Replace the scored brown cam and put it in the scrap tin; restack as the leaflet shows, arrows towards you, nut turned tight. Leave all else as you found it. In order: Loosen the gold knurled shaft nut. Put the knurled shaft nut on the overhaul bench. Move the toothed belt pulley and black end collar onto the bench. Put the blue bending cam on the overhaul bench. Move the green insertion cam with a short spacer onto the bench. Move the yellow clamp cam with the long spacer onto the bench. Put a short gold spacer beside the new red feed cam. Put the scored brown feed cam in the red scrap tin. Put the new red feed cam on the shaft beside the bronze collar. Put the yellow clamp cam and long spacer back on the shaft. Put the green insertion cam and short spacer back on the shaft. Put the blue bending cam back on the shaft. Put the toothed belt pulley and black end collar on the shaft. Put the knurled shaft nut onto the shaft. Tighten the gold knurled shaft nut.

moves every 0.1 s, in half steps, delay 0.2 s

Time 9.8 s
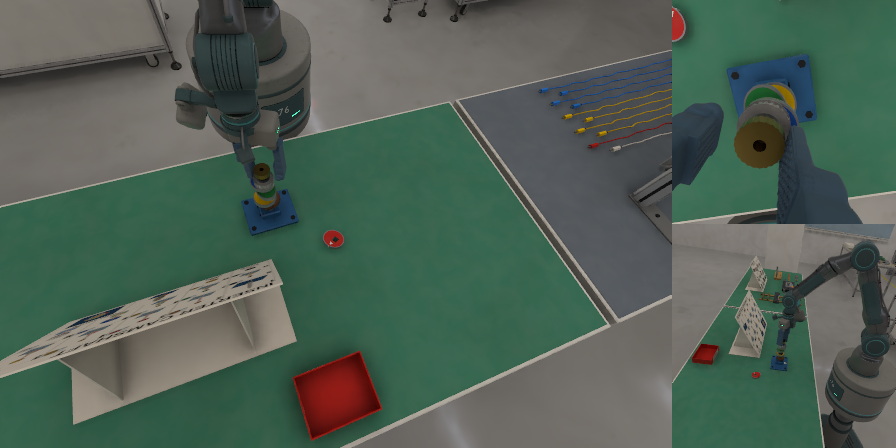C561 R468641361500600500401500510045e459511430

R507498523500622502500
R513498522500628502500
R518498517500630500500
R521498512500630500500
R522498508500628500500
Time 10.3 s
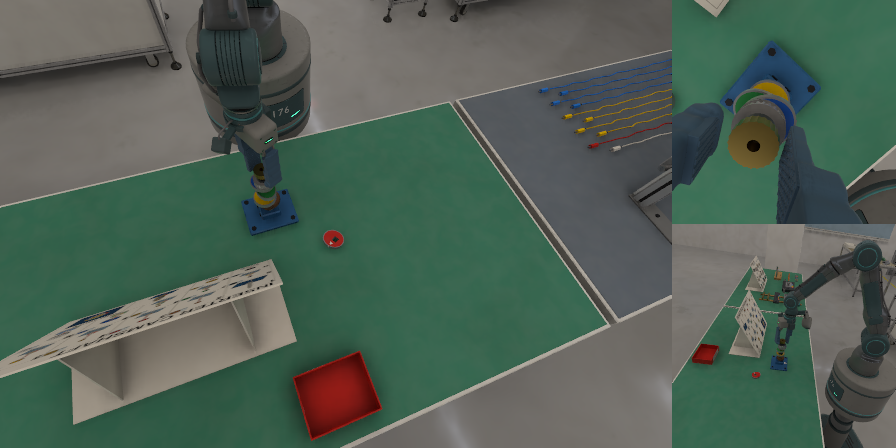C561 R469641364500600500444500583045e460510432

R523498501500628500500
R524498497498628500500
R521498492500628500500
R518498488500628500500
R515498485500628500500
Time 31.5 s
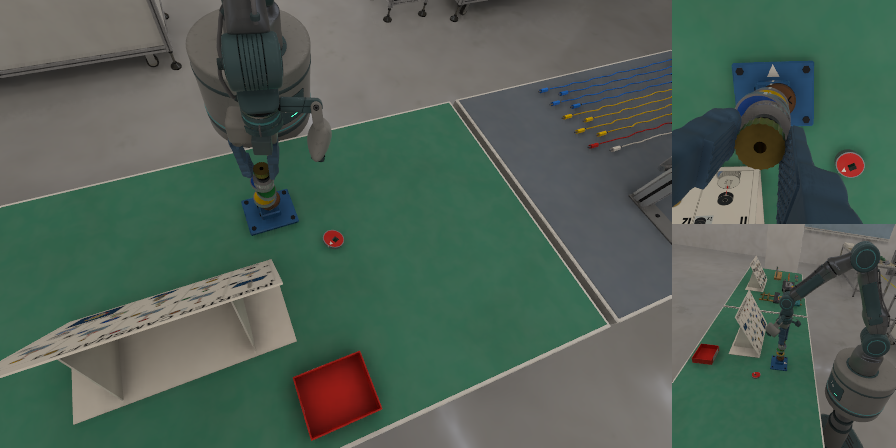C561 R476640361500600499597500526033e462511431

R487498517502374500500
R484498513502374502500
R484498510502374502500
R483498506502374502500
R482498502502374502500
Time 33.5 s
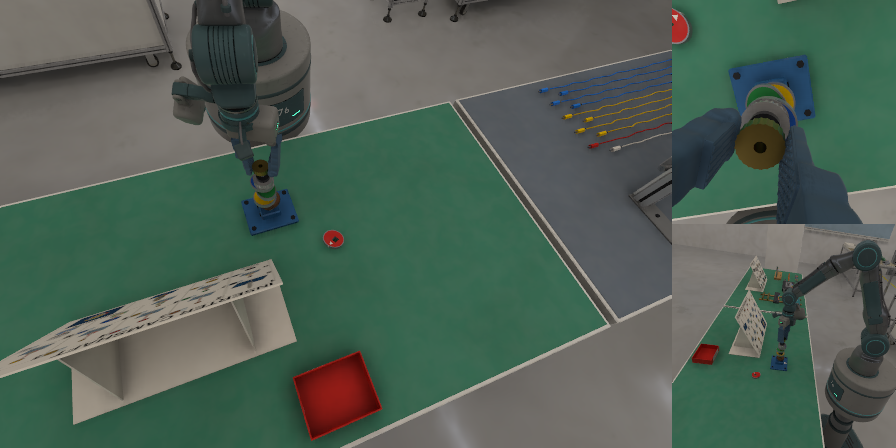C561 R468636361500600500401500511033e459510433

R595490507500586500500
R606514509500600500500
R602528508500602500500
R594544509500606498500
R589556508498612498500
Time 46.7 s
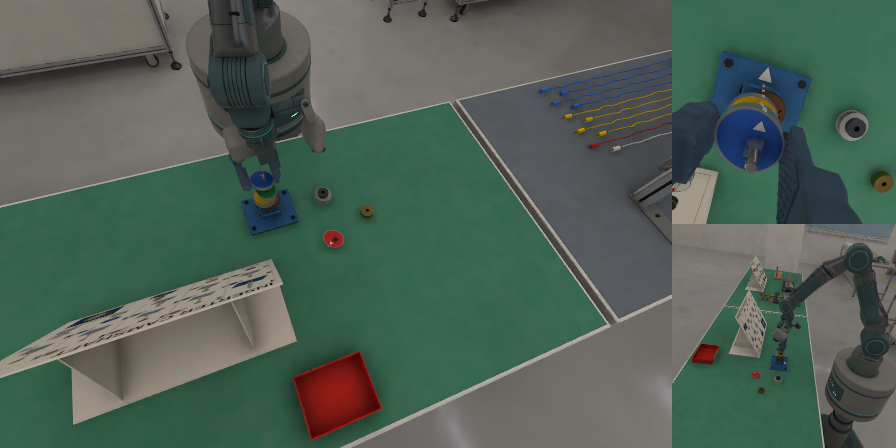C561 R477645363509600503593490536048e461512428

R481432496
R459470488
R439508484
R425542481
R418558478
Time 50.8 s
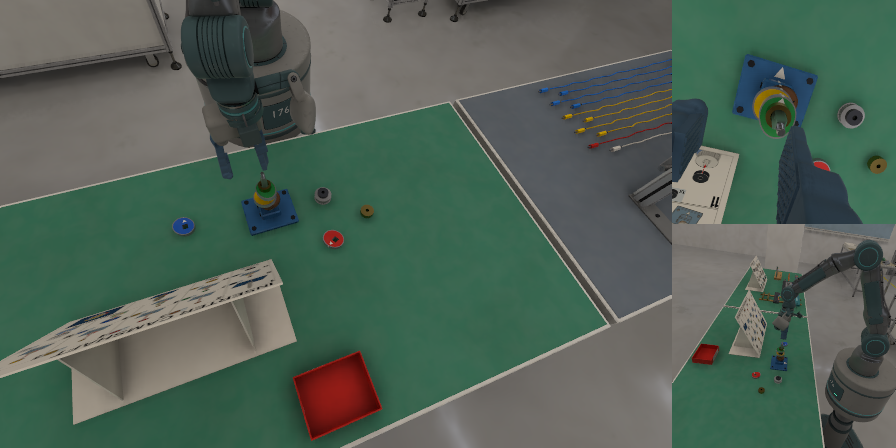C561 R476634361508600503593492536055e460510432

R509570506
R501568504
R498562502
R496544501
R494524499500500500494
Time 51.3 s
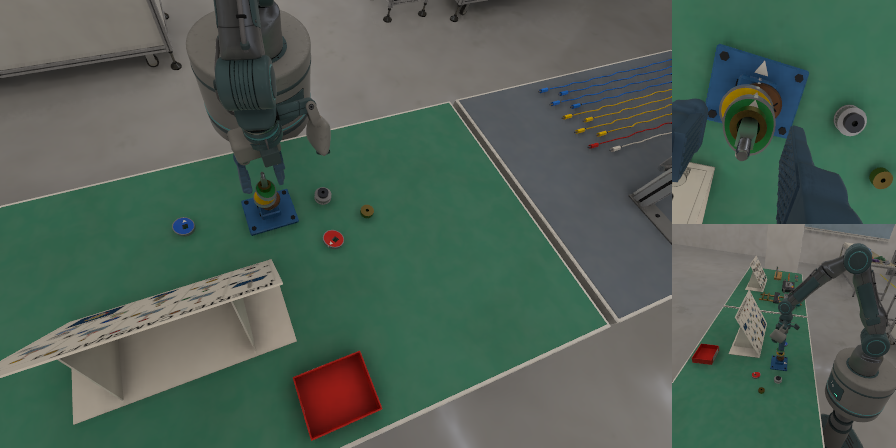C561 R479651362509600504593491536055e462516422

R494506501
R496500503
R498498502
hold
R500498502500500500460
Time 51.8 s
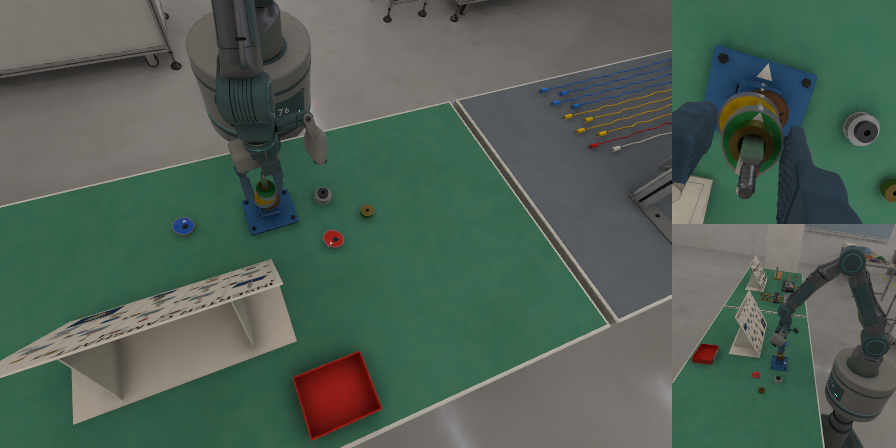C561 R478655362509600504593490536049e462517419

R500498502500500500460
R500498502500500500490
R501498504498500500490
R501498504498500500490
hold
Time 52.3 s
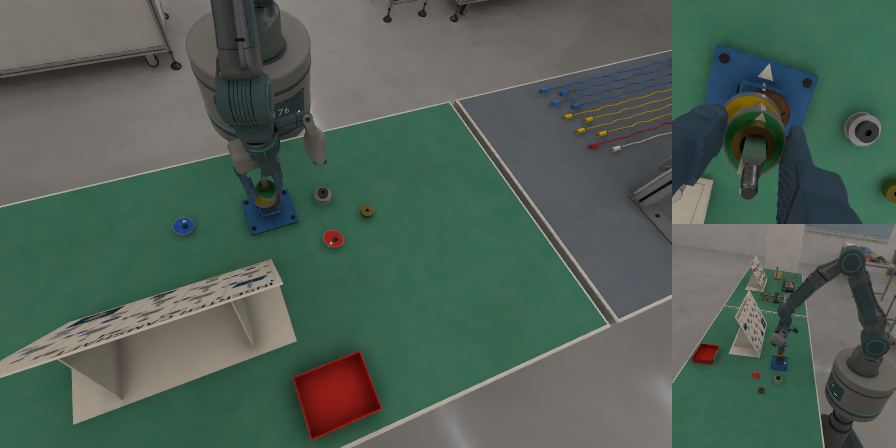C561 R478655361509600504593491536042e462517419

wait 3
R500486502
R501470504
R500446502
R501430504
R500418502
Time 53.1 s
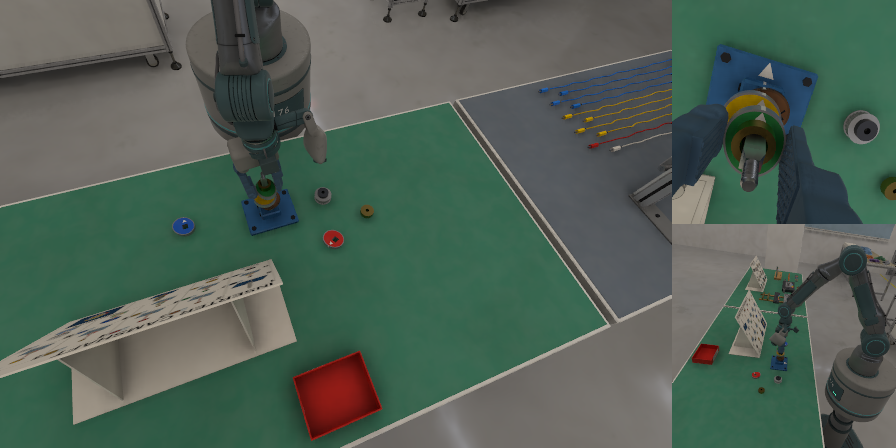C561 R478651361509600503593491536042e462515423

R500416500
R492422489
R481436477
R462472457
R451510439
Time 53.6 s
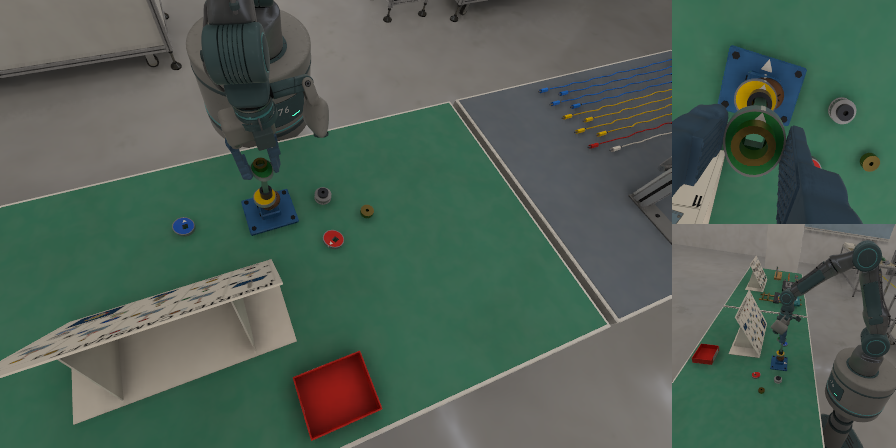C561 R477632360509600503593491536042e460510433

R448550435
R456572444
R462586455
R467590460
R468592462
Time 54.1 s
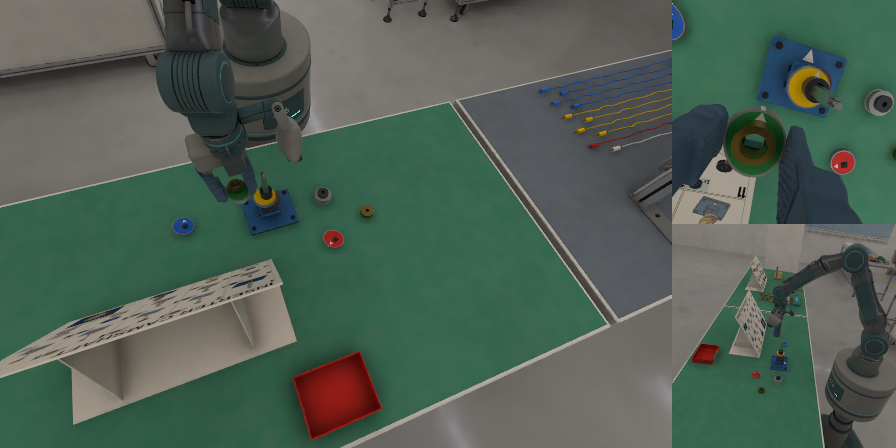C561 R465641346509599504593490536042e456519416

R470594463
R473598469
R478598474
R487588484
R494572493498500500500
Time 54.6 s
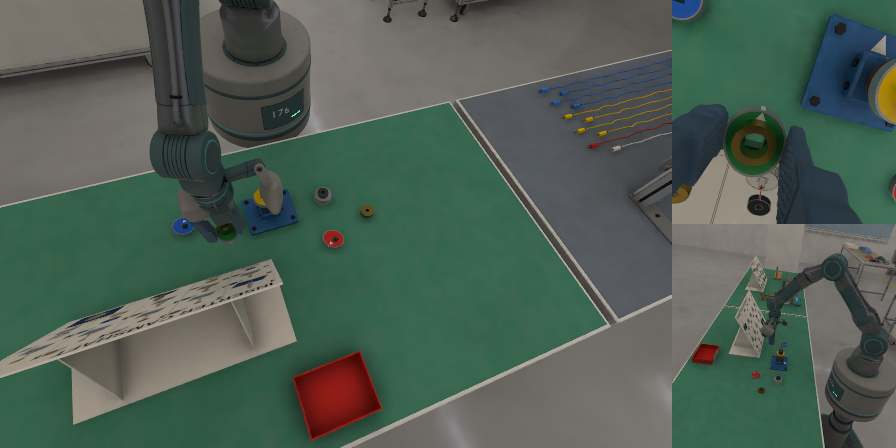C561 R457665336509600504593490536042e452534398

R498548502
R501526504
R500508502
R500502502500500500510
hold
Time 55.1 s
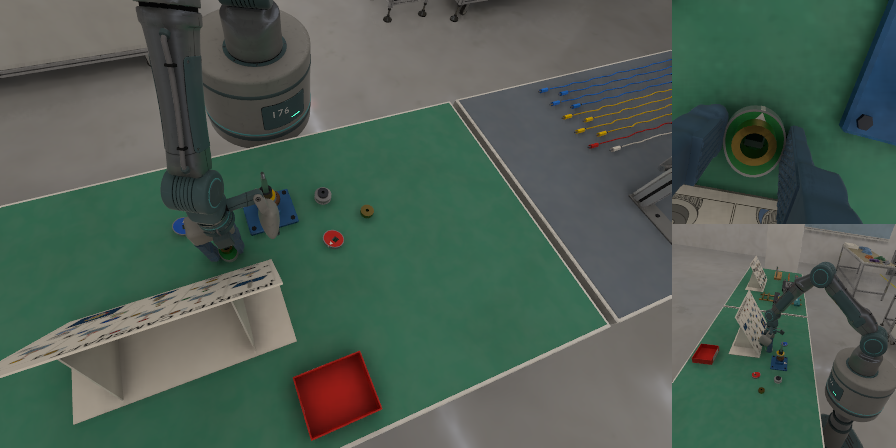C561 R456680334509600504593490536042e452542392

hold
hold
hold
hold
R505482503
R507462507500500500512
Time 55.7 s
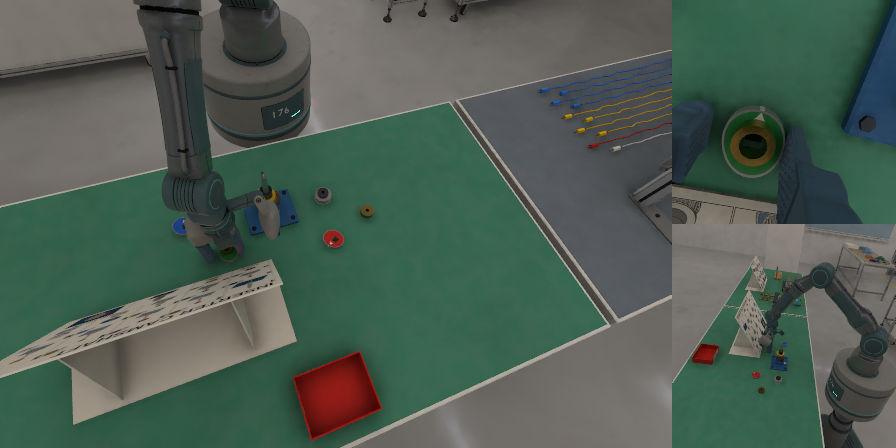C561 R456680334509600504593490536052e452542392

R510428510
R512404518
R517388525
R523388532500500500500
R528390535
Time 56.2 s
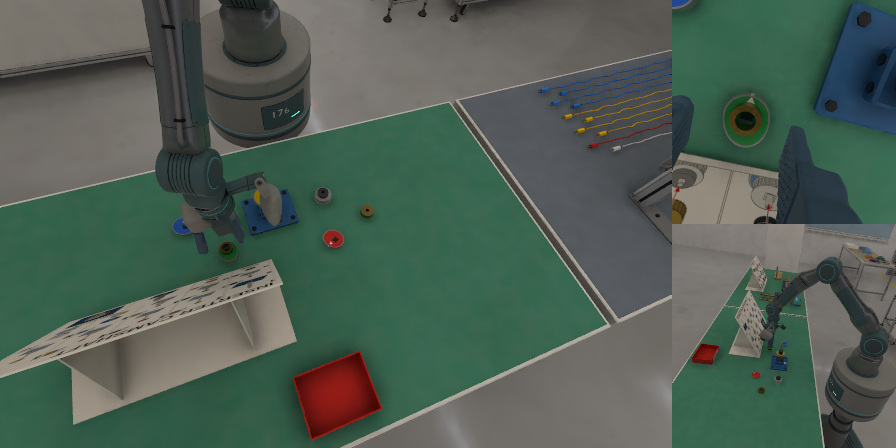C561 R459663337509600503593491536064e453530402

R528392537
R534398546
R543408559
R554436575
R562466583
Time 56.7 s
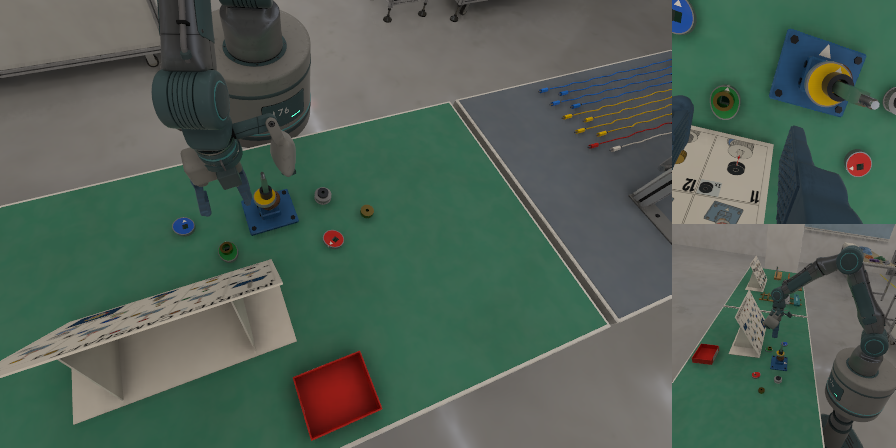C561 R467637347509600503593491536064e457515422

R554510573
R540544553
R520580529
R507598513
R501606504
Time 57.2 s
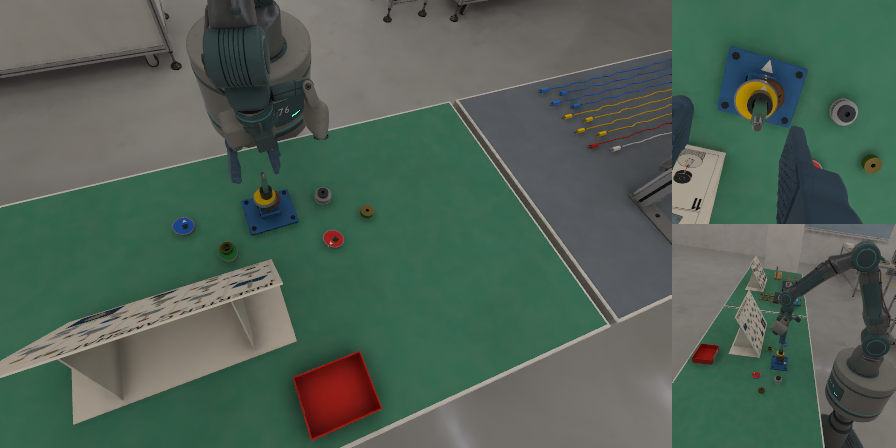C561 R478641362508600503593491536064e461512428

R498596502
R496564503
R492530502
R494506501
hold
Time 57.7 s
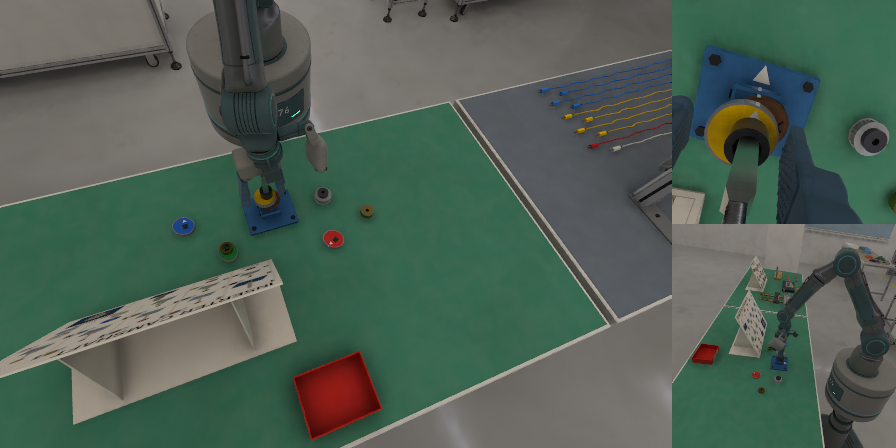C561 R478661362509600504593490536064e463520415

hold
R500498502500500500494
hold
R498500500
hold
R498498502
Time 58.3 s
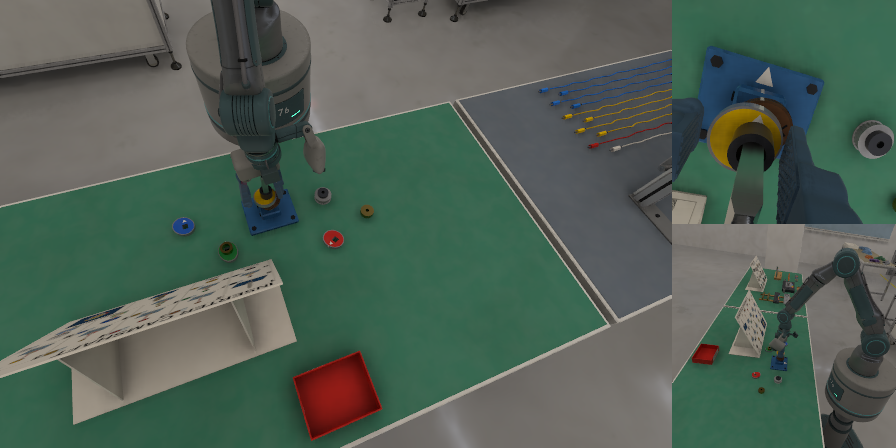C561 R477662362509600504593490536058e463521414

hold
R501496504498500500460
R500498502498500500460
R500498502500500500490
R500498502500500500490
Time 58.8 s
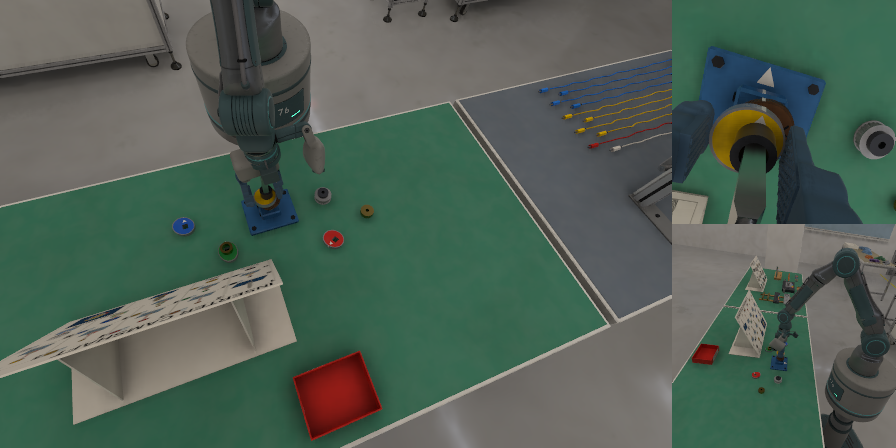C561 R477662362509600503593491536051e463520414

R500498502500500500490
hold
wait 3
R501478504
R500454502
R501422504
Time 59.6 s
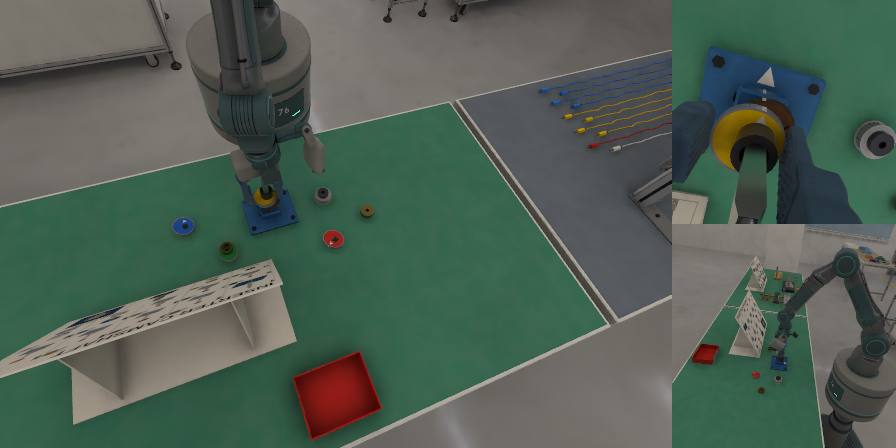C561 R477661362509600504593490536050e463520415

R500402502
R500388502
R505390503
R516408509
R534432515
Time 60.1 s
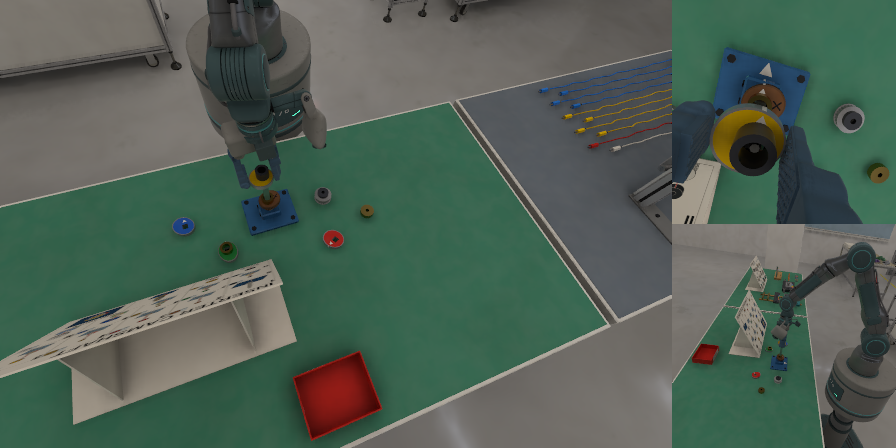C561 R477638362509600503593490536050e460511430

R563470526
R585504536
R594536542
R592554540
R588566539
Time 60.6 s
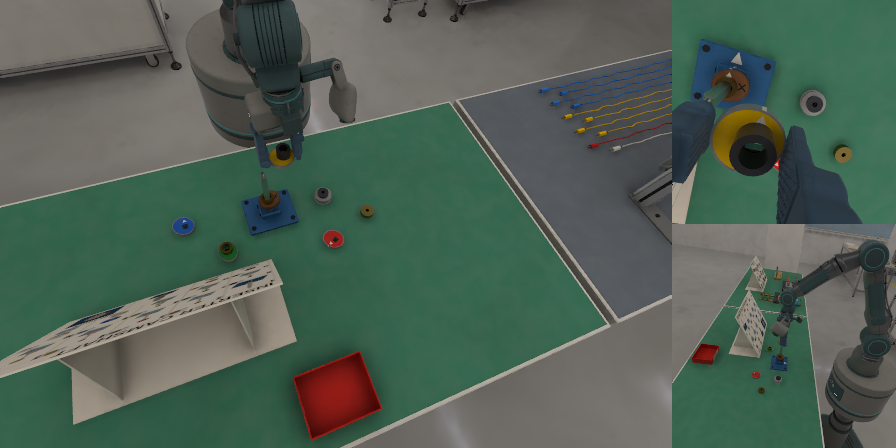C561 R493633368508600504593491536050e466509436

R583570538
R583572538
R583572536
R583572536
R581574536
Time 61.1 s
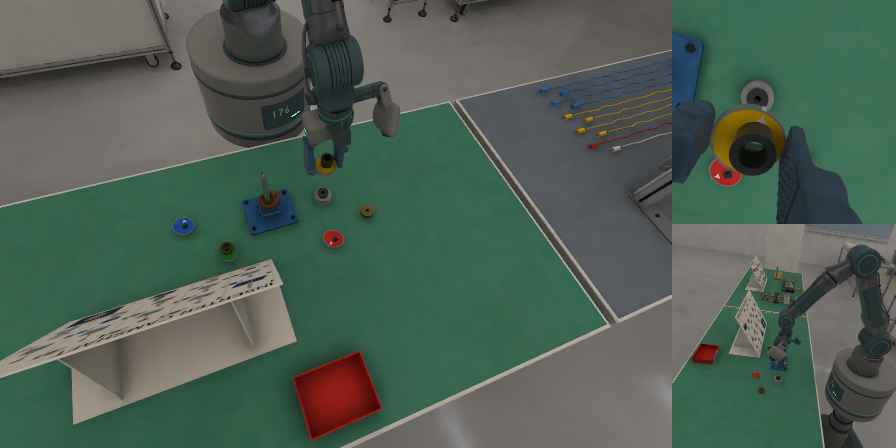C561 R515651376508600504593491536050e479515429

R574580534
R563586528
R542584518
R520576510
R505552505
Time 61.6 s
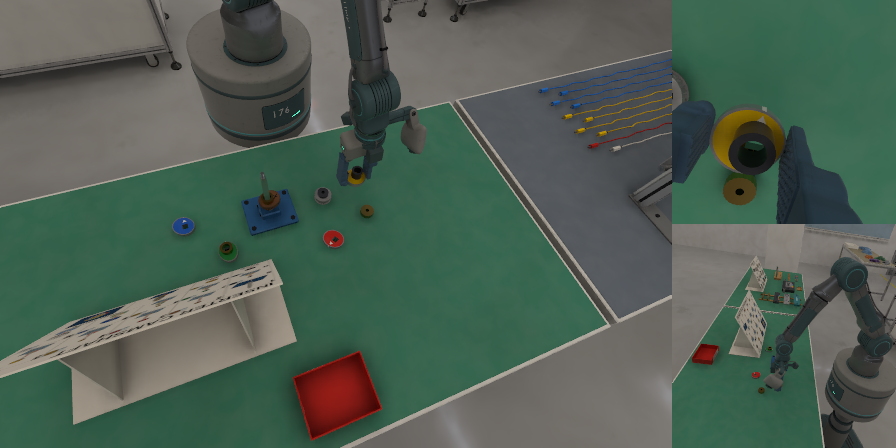C561 R533672383508600504593491536050e496527420

R498528502
R498510500
R496504501498500500510
R498500500
hold
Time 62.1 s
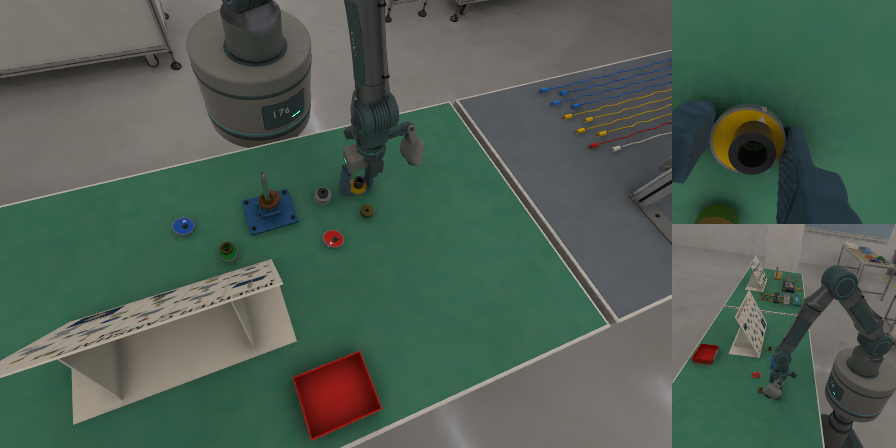C561 R533680384509600503593490536050e499532416

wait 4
R498498500
R498498498
hold
hold
hold
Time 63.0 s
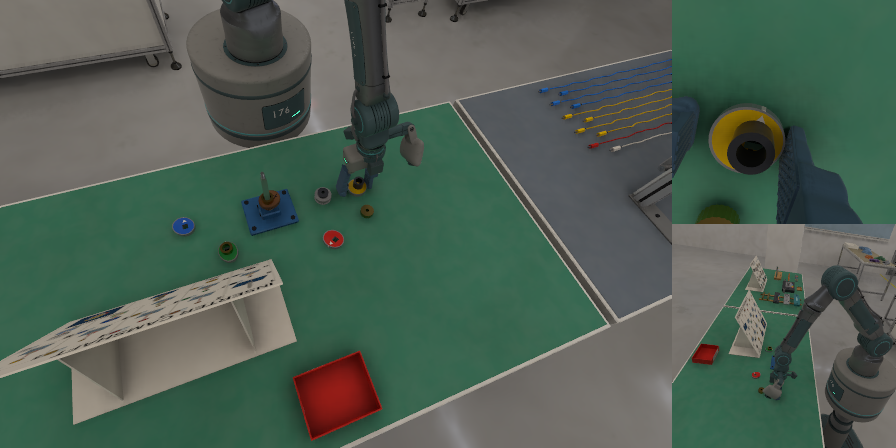C561 R533680383509600503593491536061e499532416

R501484504
R503466504500500500480
R494440499
R478424494
R454420483
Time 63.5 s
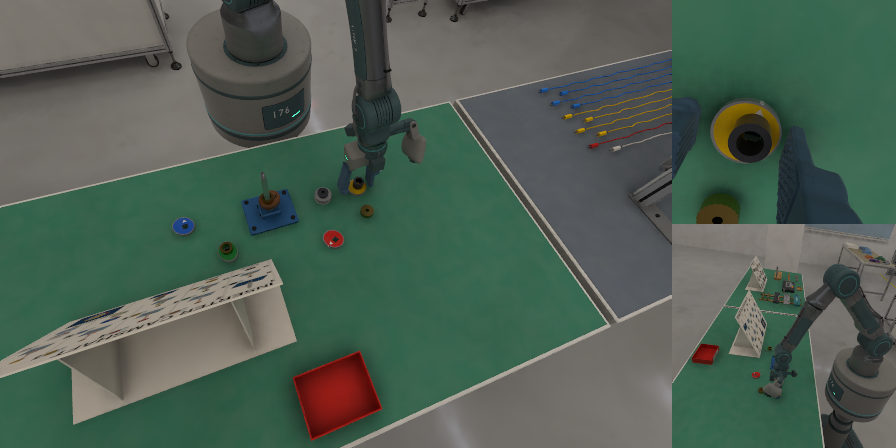C561 R533674384509600503593491536042e497528419

R432426475
R420432468
R418432468500500502500
R418430468
R418430468
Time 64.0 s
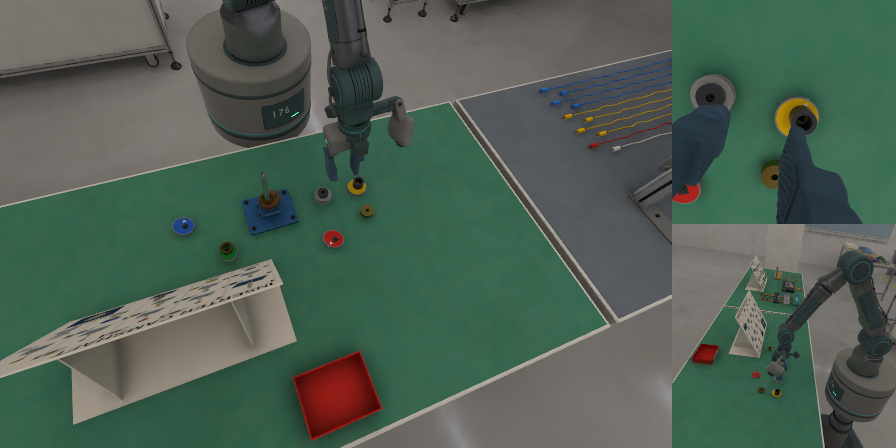C561 R517656377509600503593490536041e481517426

R418430468
R418432468
R416434468
R413442467501500504500
R409456466
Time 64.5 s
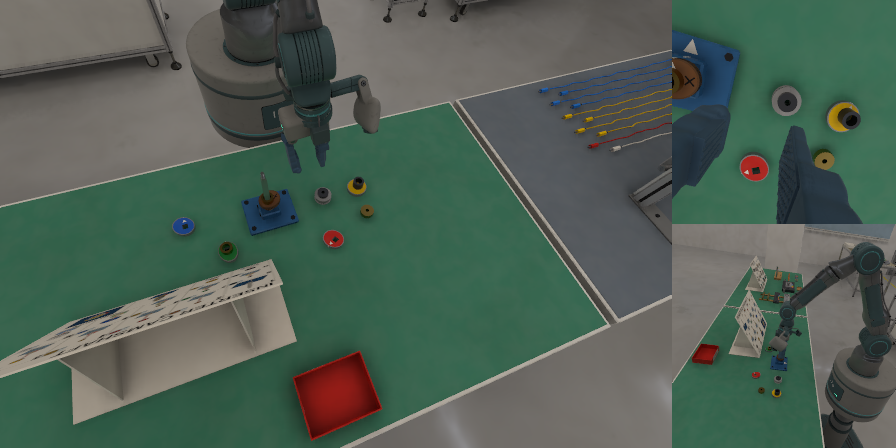C561 R497639369509600503593490536041e468510434

R411476465
R427510474
R451542481
R478568492498500502500
R494580499
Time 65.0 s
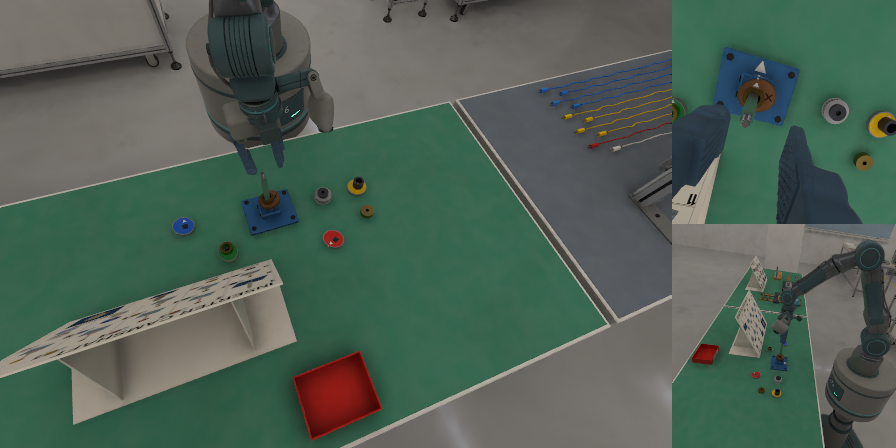C561 R477637362508600503593491536041e461511431

R499582504
R499582504
R500578502
R500570502
R496548501
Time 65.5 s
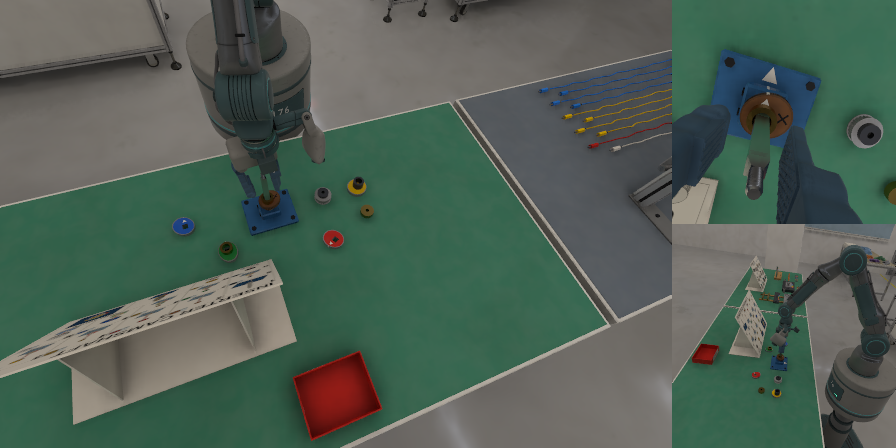C561 R476658362507600503593492536041e463519417

R492524502498500500493
R494506501
R496502503
R498500502500500500500
hold
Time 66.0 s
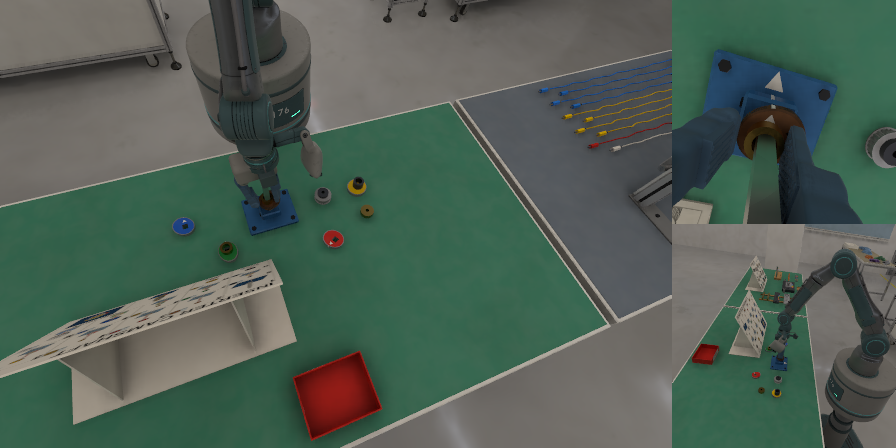C561 R475665361507600502593493536034e463522412

hold
R500498502500500500467
hold
hold
hold
hold
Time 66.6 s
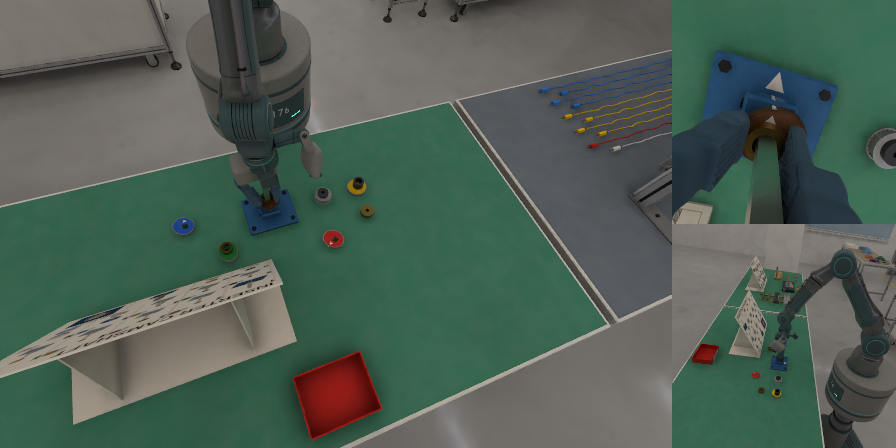C561 R475665361507600503593492536026e463522412

hold
hold
hold
R503498504
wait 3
R501484504
R501468504
R500442502
R500424502
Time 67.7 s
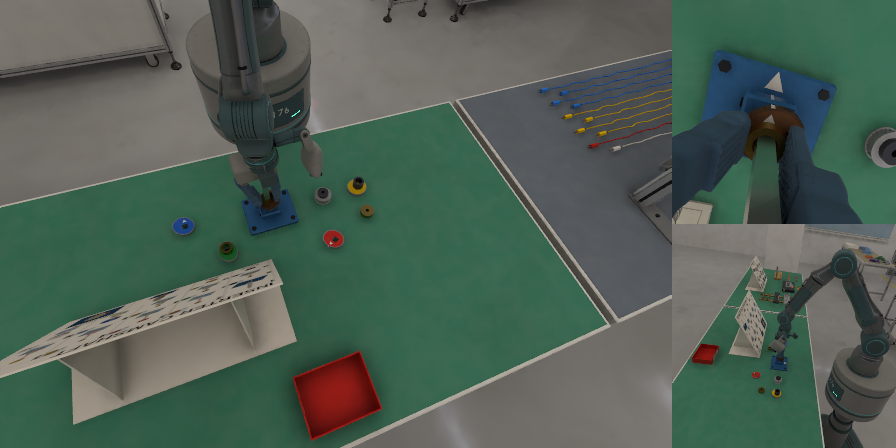C561 R475663361507600503593492536026e463521414

R500412502
R500408502
R500408502
R502412502
R510422498
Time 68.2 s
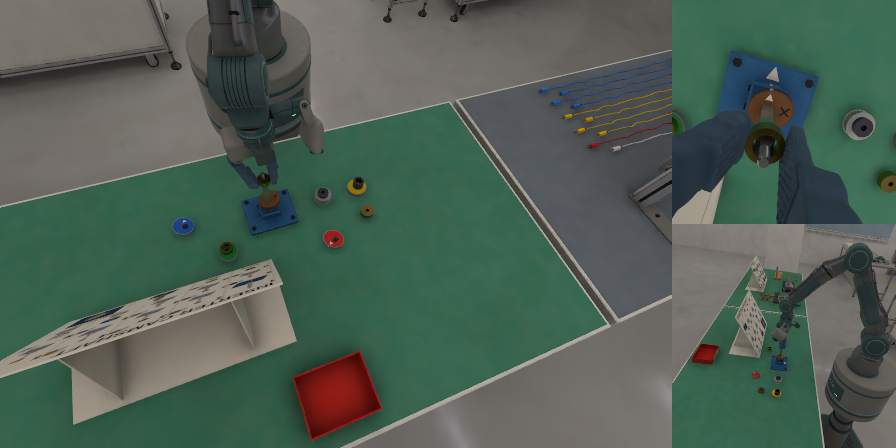C561 R476642361507600503593492536026e461512428

R521436494
R543474483
R566514474
R579550469
R581566469
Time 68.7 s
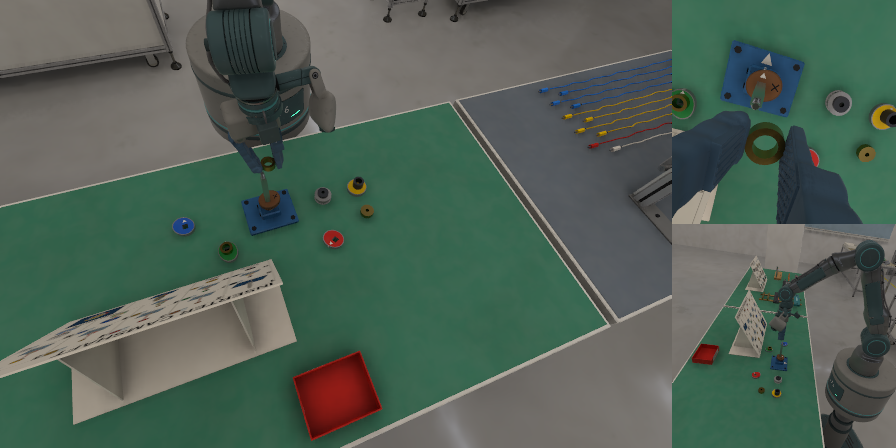C561 R483632358507600503593493536026e463511430

R579574469
R579578469
R579578469
R577580470
R572582471
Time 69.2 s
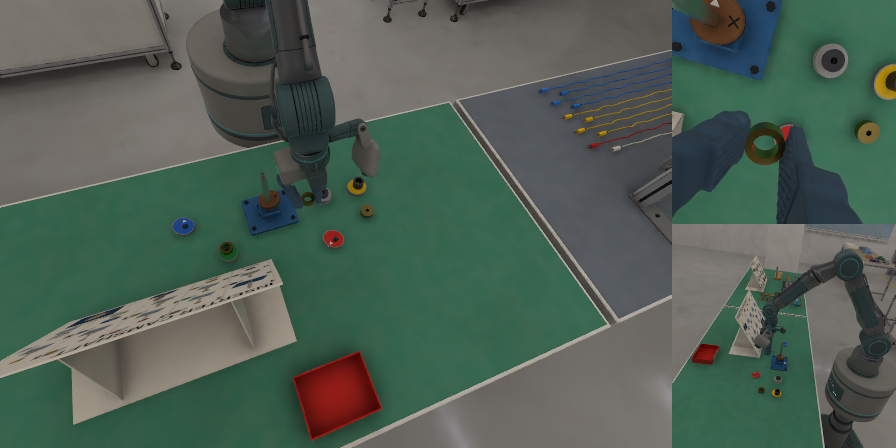C561 R503651349507600504593492536026e475523414

R562582475
R540568486
R519548494
R504524499
hold
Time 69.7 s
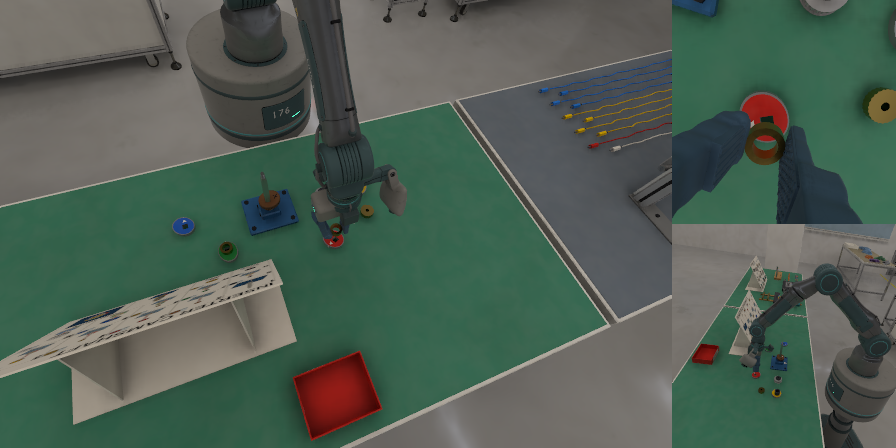C561 R516669343507600504593492536026e485537402

hold
hold
R499506504
R499516504
R501526504
R502530502
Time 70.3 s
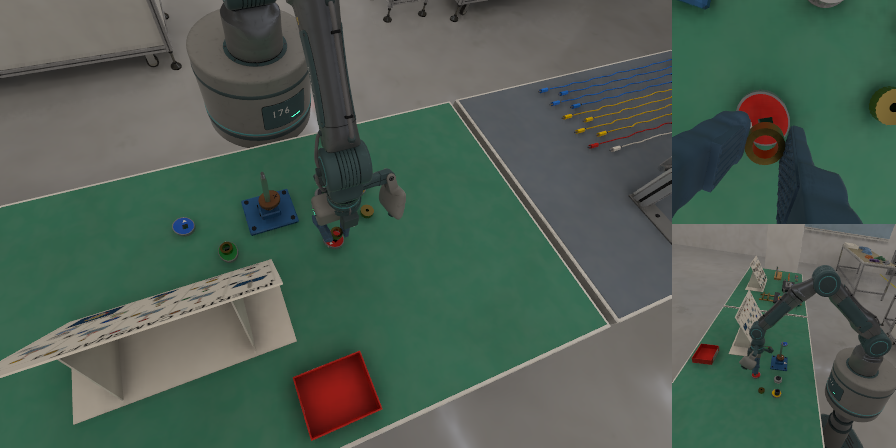C561 R516671343507600503593492536026e485538401

R500524502
R500516502
hold
R500500502498500500511
hold
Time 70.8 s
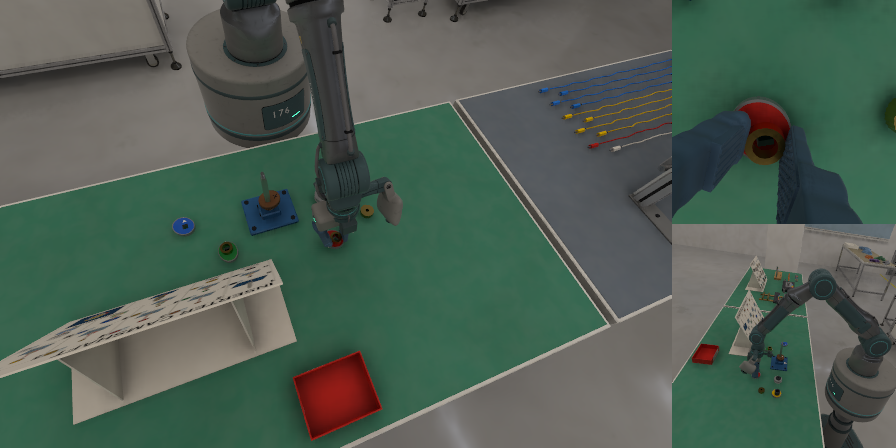C561 R517678343507600503593492536026e486541399

hold
hold
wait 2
R503482504
R506464507500500500525
R498438509498496498500
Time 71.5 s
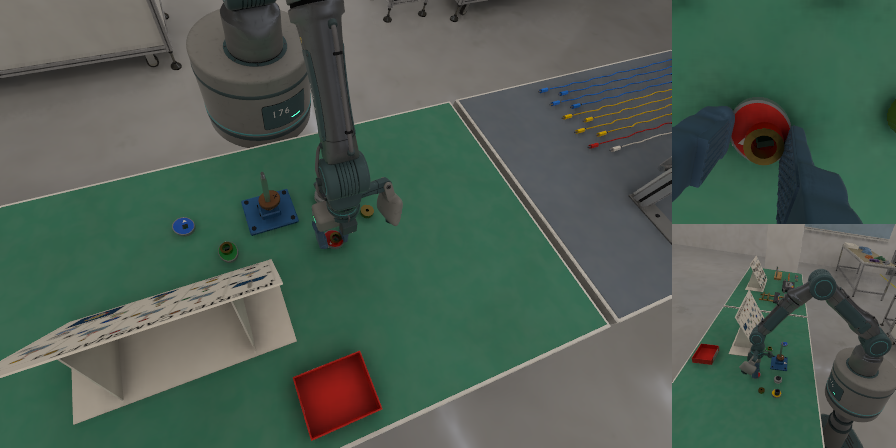C561 R517678343507600502593492536038e486541399

R483424516493488497500
R458416525488474492500
R440416535483462487500
R428418539480456484500
R429418541480454484500
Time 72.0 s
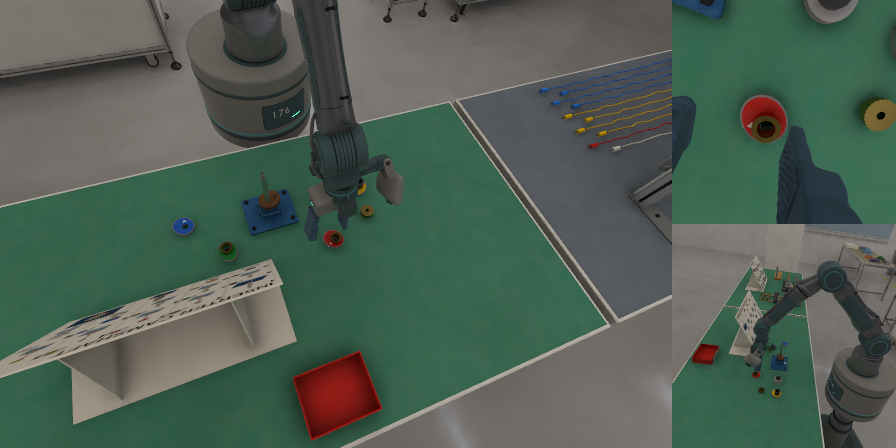C561 R512661347511599497587492548063e478526411

R431418543482454481500
R431418543483454479500
R435424542485452477500
R439432541487450476500
R439444541490458480500
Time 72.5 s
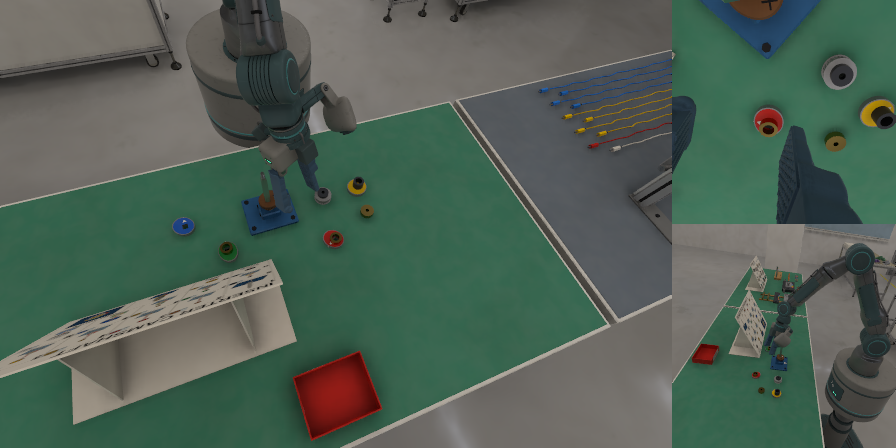C561 R494641357530595488560491579063e461511431

R437460540495470485500
R450500533498480490500
R470540523501486494500
R488572513
R497584505
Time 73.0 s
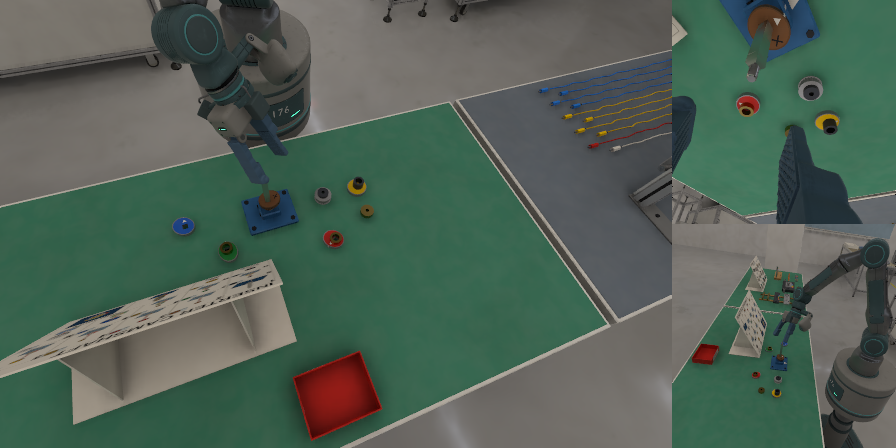C561 R480633366547588492534491594063e452509436

R499590504500500500500
R499590504
R499586504
R498578502
R500552500
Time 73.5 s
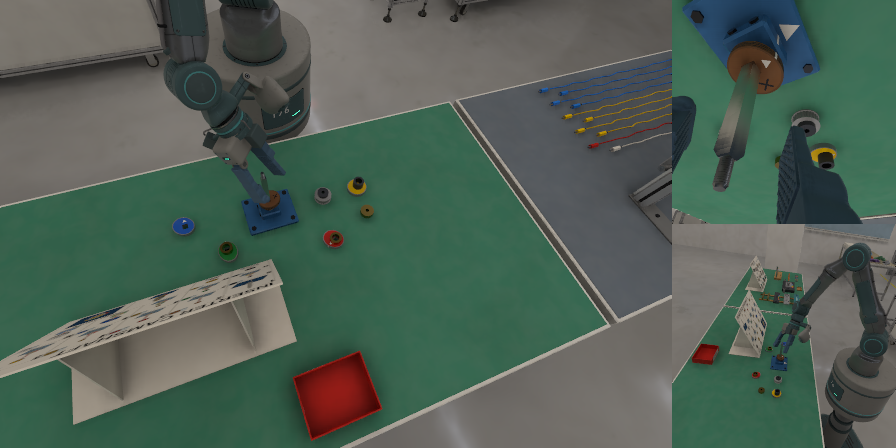C561 R479655367548588494532489594063e451518417

R497526496498500500494
R497508496
R498502498500500500460
R500498500500500500460
R501498504500500500460
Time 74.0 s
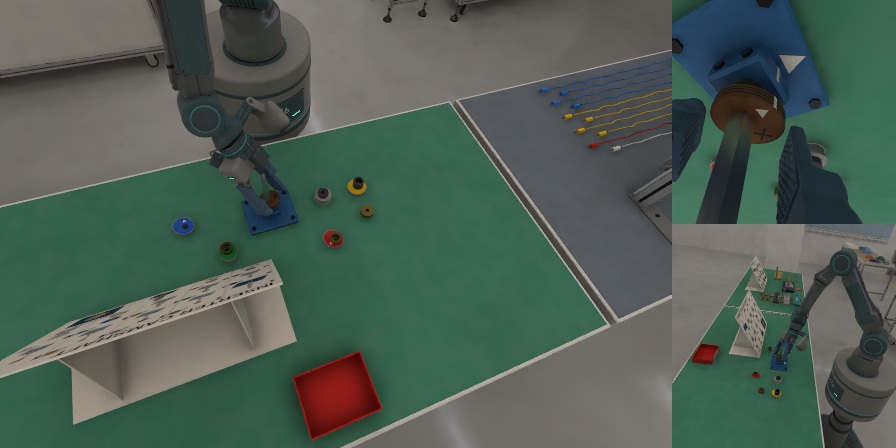C561 R479666366548588493532490594053e450523410

R503498504500500500490
R501498506500500500490
R501498506500500500490
hold
hold
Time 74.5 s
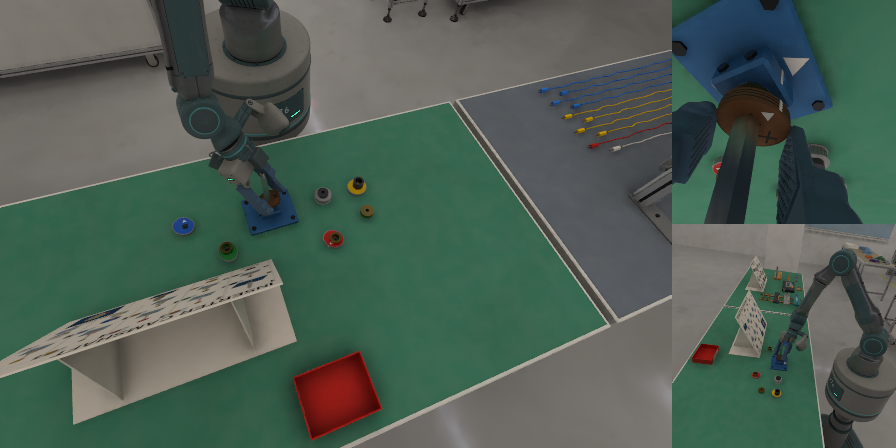C561 R478666365548588493532490594049e450523410

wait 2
R501482506
R503462505
R501434506
R501416506
R501404504
R501400504
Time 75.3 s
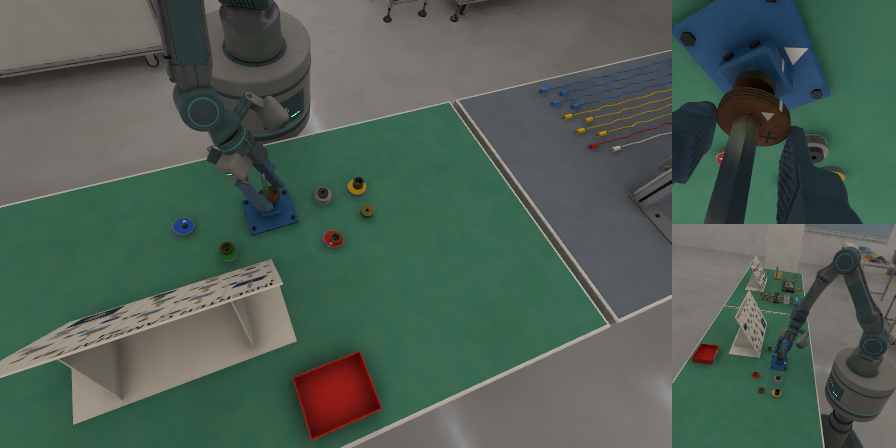C561 R478657365547588493532490594049e450517419

R501400504
R504404501500500500500
R512414487500504500500
R522432467500508498500
R538460439500512498500
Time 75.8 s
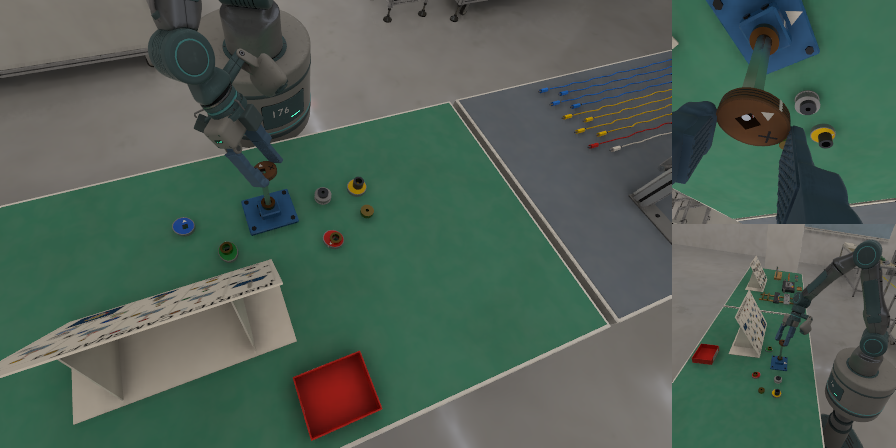C561 R479634365547588493533490594049e452508437

R552482416499518496500
R560496404497522496500
R559496402495522497500
R558496404495522497500
R555496403495522497500
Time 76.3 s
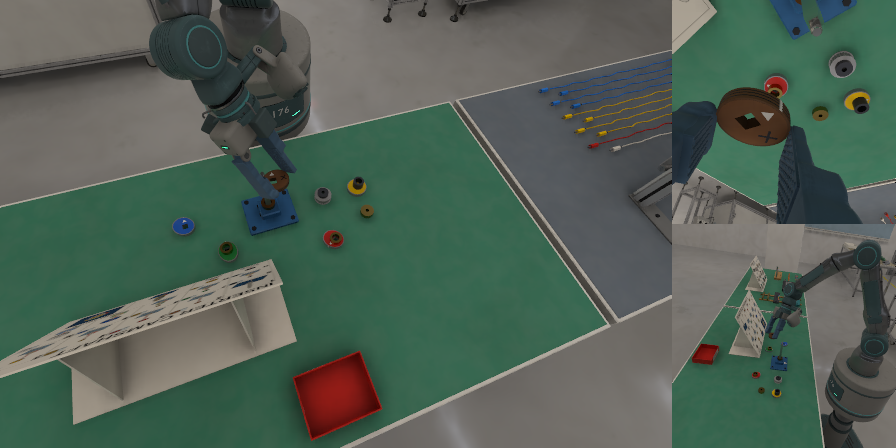C561 R490627347547587487545489589049e456512428

R555496401497524496500
R552496397495524497500
R550496398495522497500
R546496397495522497500
R544496395495522497500
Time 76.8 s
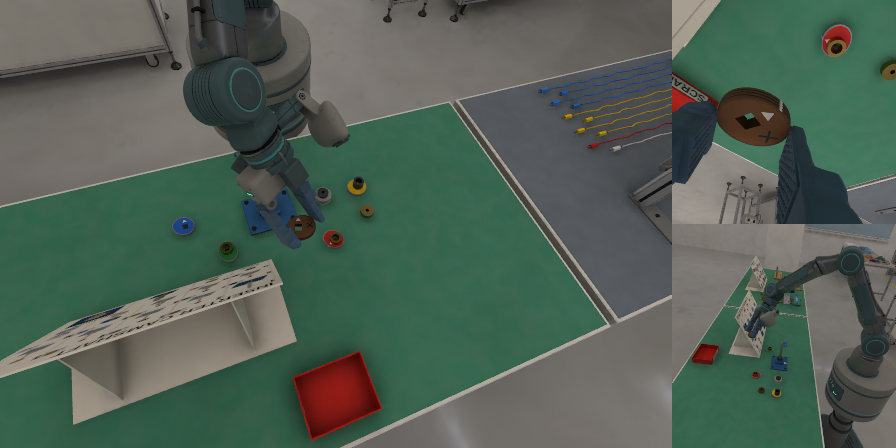C561 R503627321545586477561489579049e463521414

R541496393495522497500
R541496393495522497500
R537496392494524499500
R535496391494524499500
R533496391493524497500
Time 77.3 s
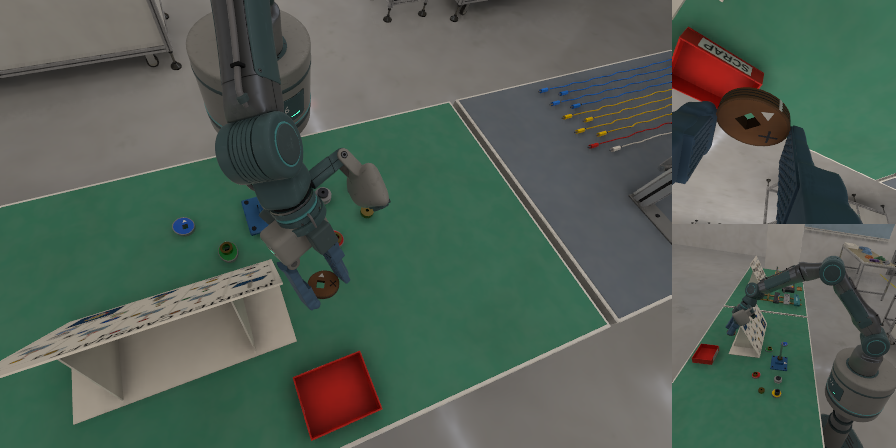C561 R514627294542585468574489566049e469535399

R530500390495524497500
R529508394493524497500
R525534405493528497500
R521562424491534498500
R511588453491534498500
